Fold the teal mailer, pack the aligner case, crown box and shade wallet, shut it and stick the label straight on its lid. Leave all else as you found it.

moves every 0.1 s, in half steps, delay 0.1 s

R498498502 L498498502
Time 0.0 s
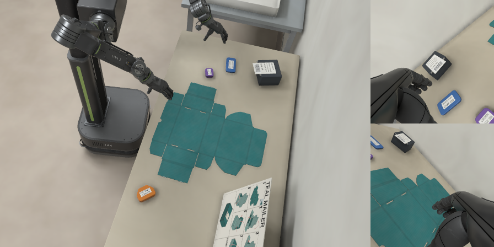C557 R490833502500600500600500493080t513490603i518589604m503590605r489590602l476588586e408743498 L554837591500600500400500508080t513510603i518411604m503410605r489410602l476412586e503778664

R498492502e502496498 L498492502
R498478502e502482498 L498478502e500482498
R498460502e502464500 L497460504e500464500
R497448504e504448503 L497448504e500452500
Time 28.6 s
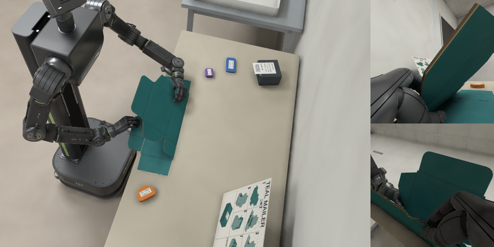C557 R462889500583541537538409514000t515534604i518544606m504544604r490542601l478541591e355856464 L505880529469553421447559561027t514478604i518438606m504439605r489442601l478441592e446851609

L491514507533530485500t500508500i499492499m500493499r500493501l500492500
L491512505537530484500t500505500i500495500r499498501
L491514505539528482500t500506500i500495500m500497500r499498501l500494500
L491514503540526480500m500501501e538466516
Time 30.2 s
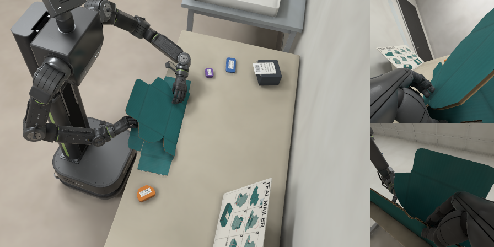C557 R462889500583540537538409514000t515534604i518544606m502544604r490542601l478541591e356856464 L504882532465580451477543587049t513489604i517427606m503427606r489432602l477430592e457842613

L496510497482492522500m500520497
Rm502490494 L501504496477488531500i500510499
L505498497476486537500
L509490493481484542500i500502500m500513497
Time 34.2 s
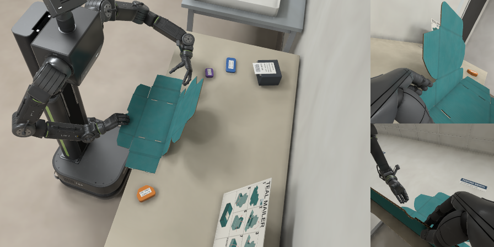C557 R450889503582545536542411515002t515531604i518546606m503545604r490543601l478542591e345851466 L509869554438548438430503572080t512510603i518413605m504410605r490412602l477413586e455831628

R513496496493504507500t498483499i500518498m500517501r500515501l499518501 L466500472514528462500
R507498497t498486500l499515501 L468502471514528462500
Rt499492500i500508500r500510501l500510500 L470504471514528462500
Rm501503501r500507500l500507500 L472504469514528462500
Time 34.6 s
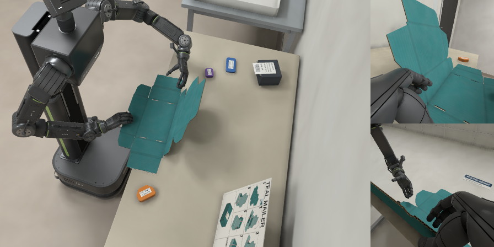C557 R452889502581550532547413518031t513518604i518562604m503560605r490557602l476558592e345851466 L503869551442566452444510582080t512511603i518411604m504410605r490410602l476412586e455830629

L475506466514526462500
L478508462514526464500
L481510456514528462500
L481512452514528462500
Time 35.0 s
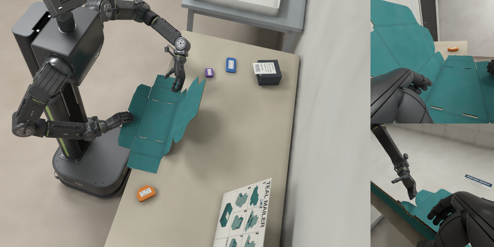C557 R452889502581550531547413518036t513515604i518564605m503563606r490564602l477565592e345851466 L500871546451581466459513590080t512511603i518411604m504410605r490410602l476412586e457829628

L480514446514528462500
L481516438514526462500e527510468
L480520432514526462500
L482522424514526462500
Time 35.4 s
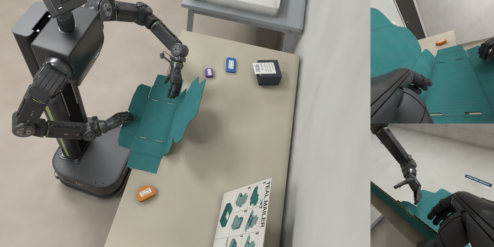C557 R452889502581550531547413518036t513515604i518564605m503563606r490564602l477565592e345851466 L497874538465592480477512597080t512511603i518411604m504410605r490410602l476412586e460831624

L480526420514526462500
L479532418516528462500
L478540422516528462500
L478544432514526464500
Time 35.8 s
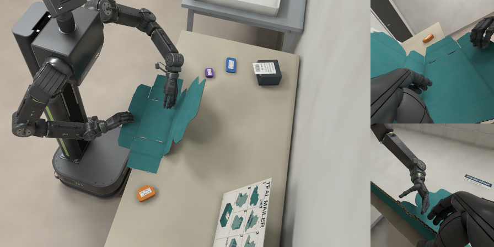C557 R452889502581550531547413518036t513515604i518564605m503563606r490564602l477565592e345851466 L495879526483598492494507600080t512511603i518411604m504410605r490410602l476412586e465835615

L485534453510518473500
hold
hold
L496500499
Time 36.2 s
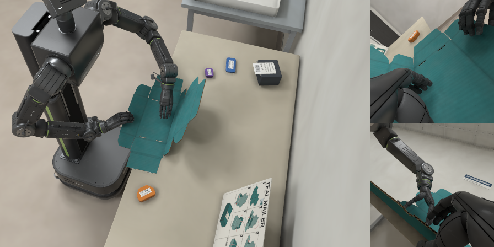C557 R452889502581550532547413518036t513515604i518564605m503563606r490564602l477565592e345851466 L493885517499600500506500600080t512511603i518411604m504410605r490410602l476412586e467838607

hold
hold
hold
hold
R500500502 L498500502
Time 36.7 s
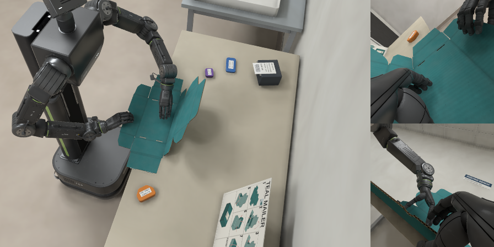C557 R452889502581550532547413518036t513515604i518564605m503563606r490564602l477565592e345851466 L493885517499600500506500600080t512511603i518411604m504410605r490410602l476412586e466838607

hold
hold
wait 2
L504510503
L508522503
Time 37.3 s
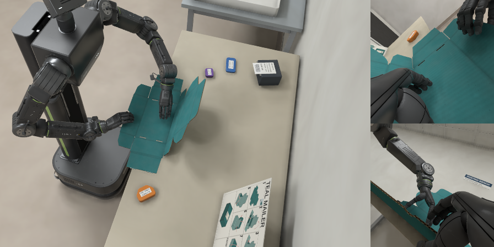C557 R453889502581550532547413518036t513515604i518564605m503563606r490564602l477565592e345851466 L493885517499600500506500600080t512511603i518411604m504410605r490410602l476412586e466838607

L506528503500498498500
R498496500 L504528501
R500482490502496500500 L500518500
R503464482504494503500 L498512502500500500500
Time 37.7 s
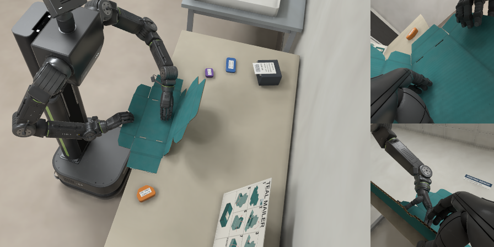C557 R452888502581550532547413518036t513515604i518564605m503563606r490564602l477565592e345851466 L494889517500600499506501600080t512511603i518411604m504410605r490410602l476412586e466839607

R511450480508490503500
R517444484510488504500 Lm499501501
R527442486512484504500t499501500
R536444488513478506500 Lt501500500
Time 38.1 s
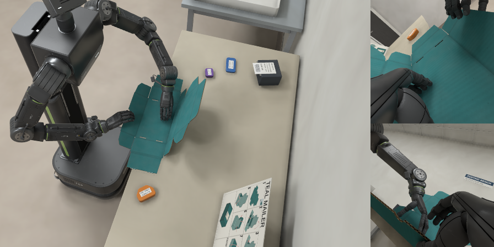C557 R454881500578550538547414517038t513513605i518564605m503563606r490564602l477565592e345850459 L494889517500600498506502600080t512511603i518411604m503410605r490410602l476412586e465839607

R547452487517468509500t499505500
R555460486517462511500
R563472486514462512500t499510499 Lm502502502
R567482484510468514500t498513499
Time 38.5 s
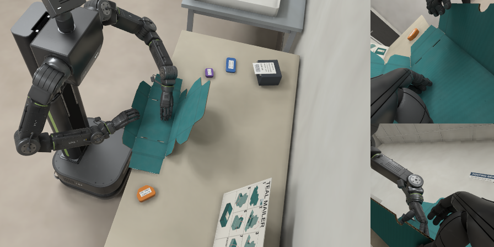C557 R460874499567550555549415518043t514507605i518564605m504563606r490564602l477565592e355849444 L494888517501600498505502600080t512511603i518411604m501410604r490410602l476412586e466839607

R569492485505476517500t497514499 L497514504t501499500m503502502
R569502487499484518500t497514499 Lt501499500m504502502
R564514490497490520500t497513498
R562524490495492519500t497512498 Lt501499500m504504501
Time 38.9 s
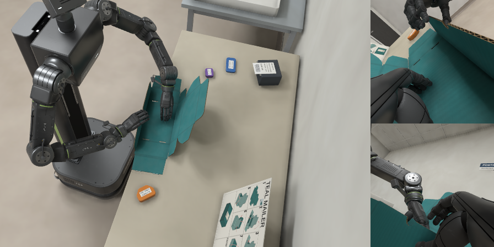C557 R470873497554554564554419523037t514514605i518564605m504563606r490564602l477565592e372847430 L494889517501600498505502600080t513510603i518411604m502408605r490410602l476412586e465840607

R556534491493492519500t496510498 Lm504505501
R550538492493492517500 Lt501498500
R533530493t495505499 Lt501498501m504506502
R519518497t494501500 Lt501496501
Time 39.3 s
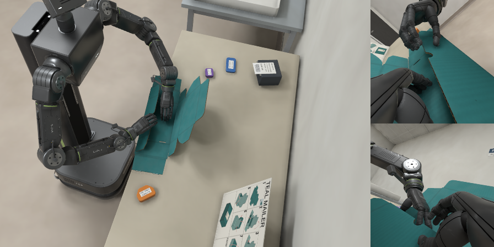C557 R479878495545561565561426527028t516523603i518564605m504563606r490564602l477565592e385845426 L494889517501600498505502600080t513509603i518411604m502408605r490410602l476412586e465840607

Rt492498500 Lm504507502
R508508501498500502500t490495501
Rt489493501 Lt501498500m504507502
Rt488491501 Lm503508502
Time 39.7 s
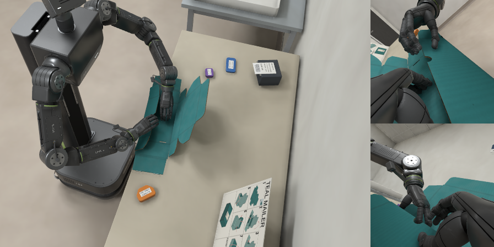C557 R479879495543562565562427528026t517525603i518564605m504563606r490564602l477565592e388844425 L494889517501600498505502600080t513508603i518411604m503408605r490410602l476412586e465840607

Rt487490501
Rt486488501 Lt500498501
Rt485487501 Lm503509502
Rt484485501
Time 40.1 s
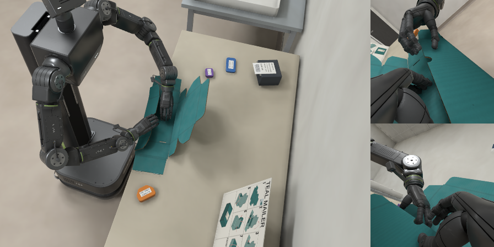C557 R479879495543563565563427528027t517524603i518564605m504563606r490564602l477565592e388843425 L494889517501600498505502600080t513507603i518411604m504408605r490410602l476412586e465840607

R504508499498502498500t484484500 Lm503510501
R494498501499504494500t483483500 Lt500499500
R477482502502506486500t483481499
R459470506505508481500t483481499
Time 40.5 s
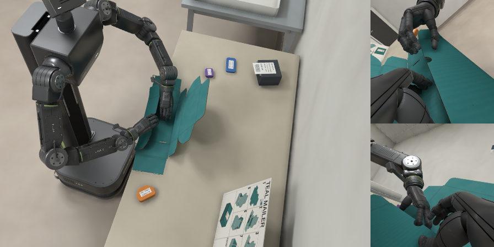C557 R479878496545562565562426528030t513520604i518564605m504563606r490564602l477565592e387844425 L494889517500600498505502600080t513507603i518411604m505410605r490410602l476412586e465840607

R444468507506508477500t487485498 Lm501509502
R434474510506510477500t494492499
R427484513506512477500t499497500 Lm500509502
R429496515499518478500t502502501
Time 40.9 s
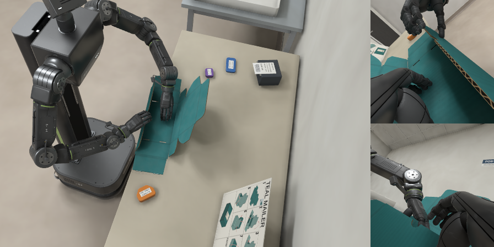C557 R471873496554554564554419523047t500503603i518564605m504563606r490564602l477565592e376846428 L494889517500600498505502600080t514508603i518411604m505410605r490410602l476412586e465840607

R431506515493528481500t506498501i500499500m500498500r500499500l500499500 Lm499509502
R430492507485526494500t510503501i500494500m500492500r500494500l500493500 Lt499498500
R424466494476516508500t510508500i500488500m500487499r500488500l500488500
R421462473471508518500i500488500m500494499r500488500l500489500 Lm499509503
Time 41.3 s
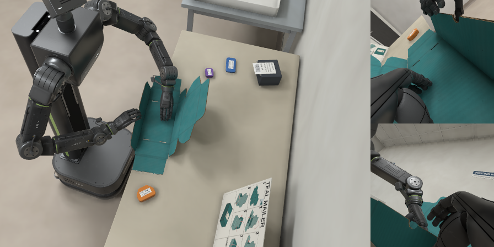C557 R460872498566552554550416520042t508505604i518560605m504558606r490560602l476561592e359848438 L494889517500600498506502600080t513508603i518411604m504410605r490410602l476412586e465840607

R418480455468506521500t503511500i500495500m500494500r500495500l500494500
R420512441471506520500t501513500i500496500r500497500l500497500
R425540436471506518500t500513500m500497500 Lt500502501
R433562437473504518500t500512500 Lt500503500
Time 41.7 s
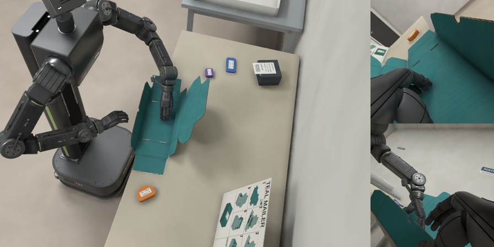C557 R446870490561567542560426531020t512519604i518551605m504551606r490552602l476553592e346835433 L494889517500600497506503600080t513507603i518411604m504411606r490410602l476412586e465839607

R443576436475500520500t501506499i499496499m500498499 Lt500504500
R459564451481498517500t500499500i499500500m499500500 Lt500503499m500508501
R478542470t500501500m500501500
R492518489495500505500t501511497i500496498m500498499
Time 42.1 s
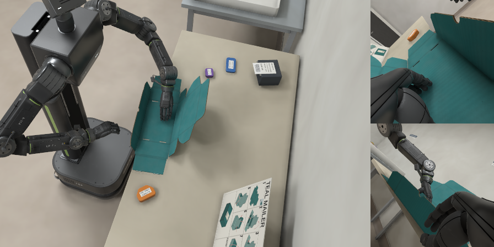C557 R437880480554578532567437540011t513525604i517549605m503549605r490551602l476552592e340827429 L494889517500600497506503600080t513510603i518411604m504411606r490410602l476412586e465840607

Rt500500501i500501500m501500500 Lt500501499
Rt500499500i500501500 Lm499507502
R500500500t500505499i500498500m500499500 Lt500500499
Rt500500501i500501500m500501500 Lt500500501
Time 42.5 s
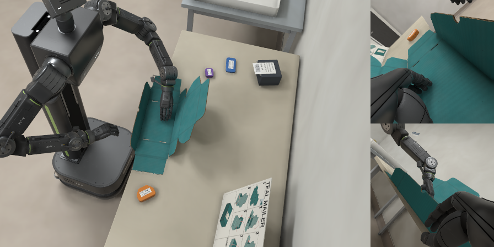C557 R437882479553579531568438541009t513528604i517549605m504549605r490551602l476552592e340826428 L494889517500600497506503600080t513511602i518411604m504411605r490410602l476412586e465840607

Rt500500501
Ri500503501
hold
R511508494500498500500
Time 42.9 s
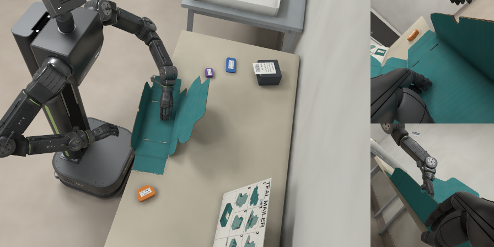C557 R437882479553579531568438540008t513529605i517550605m504550605r490551602l476552592e340826428 L494889517500600497506503600080t513511603i518411604m503411605r490410602l476412586e465840607

R529524482500492500500 L501512504
R546534467500488502500 L501514504
R558536454497486504500 Lm500507501
R561524445495488507500 Lt500499500
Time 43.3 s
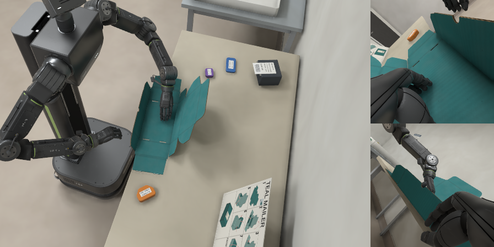C557 R441886476552579534566438543008t513529605i517550606m504550605r490551602l476552592e345827425 L494889517500600497506503600080t513511603i518411604m503411605r490410602l476412586e465840607

R564510441494490509500
R567498446492486513500 Lt500499500
R576490455491478519500e616456431
R580486468490470523500e632450436
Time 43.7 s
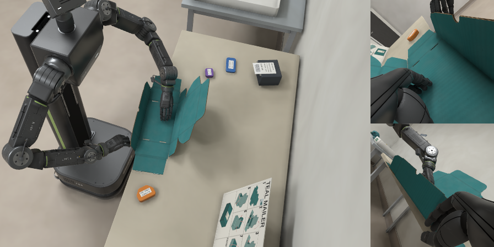C557 R451888468545582535565443550008t513529605i517550606m504550605r490551602l476552592e359826416 L494889517500600497506503600080t513511603i518411604m504411605r490410602l476412586e465840607

R580486478490466527500e638452449 Lm499507503
R577488490489462529500e637456463
R571490501487460530500e633464478 Lt500498501
R563492514487460530500 Lt500497501m498506502
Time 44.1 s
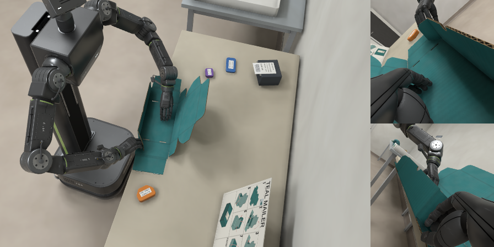C557 R463886465526589538561455565008t513529605i517550606m504550605r490550602l476552592e381819407 L494889517500600497506503600080t513511603i518411604m504411605r490410602l476412586e465839607

R553494523487458530500
R545496533489458531500m499501501 Lt500496500
R540498541489458531500
R533498548491458531500
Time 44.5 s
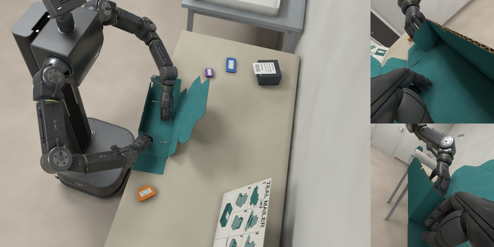C557 R471886468503593536551468580008t513529605i517550606m503550605r490551602l476552592e400816407 L494889517500600497506503600080t513509603i518411604m504411605r490410602l476412586e465839607

R525498557493458531500 Lt501497501
R512498565495460532500
R495496572497464532500
Lm498505502
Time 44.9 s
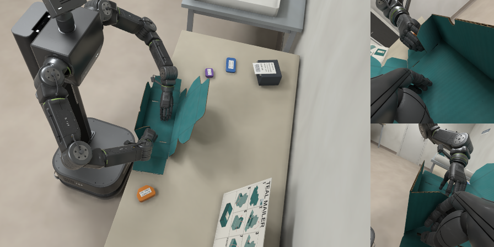C557 R474886477479593530536479591008t513529605i517548605m503550606r490551602l476552592e417816413 L494889517500600497506503600080t513509603i518411604m504411605r490410602l476412586e465839607

R501498506500498502500 Lt500498500
R507502467501516484500i501503501
R507502444502528474500
R495502443504534472500i501502500 Lt500498501
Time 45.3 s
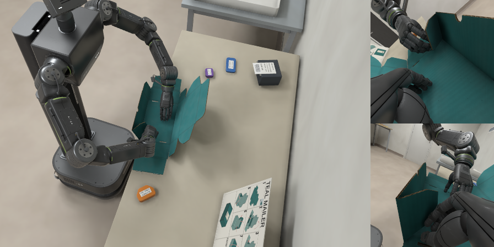C557 R474885478477593530535479591008t513529605i518550606m503550606r490551602l476552592e421816415 L494889517500600497506503600080t513508603i518411604m504410605r490410602l476412586e465839607

R484500449504536472500
R477494454504534474500
R478480462503530478500i499500500 Lt500498500
R483460469504522485500i499499500
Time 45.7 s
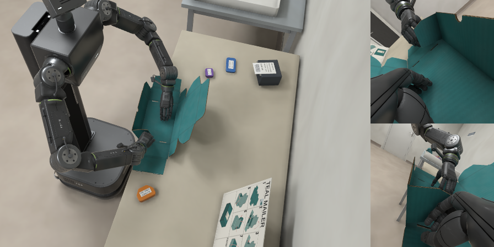C557 R472885470497594534548471583009t513529605i518551605m503550606r490551602l476552592e408816409 L494889517500600497506503600080t513508603i518411604m503410605r490410602l476412586e465839607

R489436478
R495420483i500499500
R498410488 Lt501498501
R500424488503508496500t500495500i500505500m500505500r500505500l500505500
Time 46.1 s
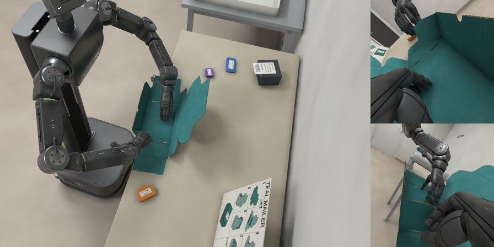C557 R471875466505593536553467578009t513529605i517550605m503550606r490551602l476552592e399811405 L494889517500600497506503600080t513508603i518411604m503410605r490410602l476412586e465839607

R502454484510518489500t500489500i500511500m500510500r500509500l500508500 Lm498505501
R505490481514530486500t500484500i500515500m500515500r500513500l500514500 Lt501498500
R506518477517538484500t500486500i500513500m500513500r500510500l500513500
R504538474514542486500r500509500
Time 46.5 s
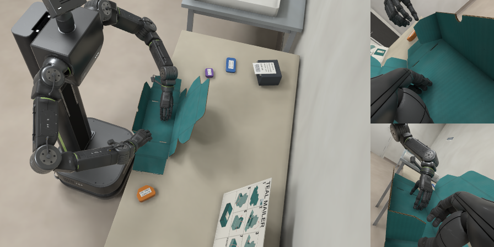C557 R472868463514591539559461571033t513517605i517562605m503562606r490561602l476563592e393807403 L494889517500600498506502600080t513508603i518411604m503411605r490410602l476412586e465839607

R502552476512546490500
R495560481507548493500l500502500
R485562490502548500500
R480556499495546507500 Lm498505502
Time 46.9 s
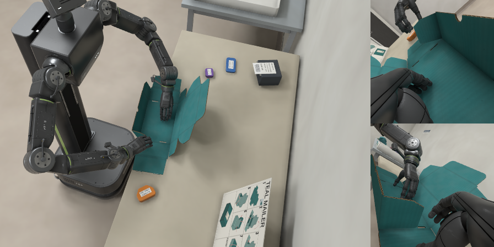C557 R472876459529587540571453551044t513511605i517567605m503568606r490568602l476570592e386813404 L494889517500600498506502600080t513508603i518411604m503410605r490410602l476412586e465839607

R476542508488544512500
R484524512483542518500
R493510509478538523500
R506498499478534527500
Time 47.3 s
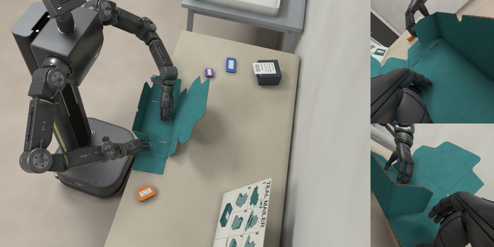C557 R470882460531591527585461535044t513511605i517567605m503568606r490568602l476570592e382815405 L494889517500600498506502600080t513508603i518411604m503410605r490410602l476412586e465839607

R520494489477530533500
R538490476476526535500
R556488464478524539500 Lm498506503
R576488453479522541500
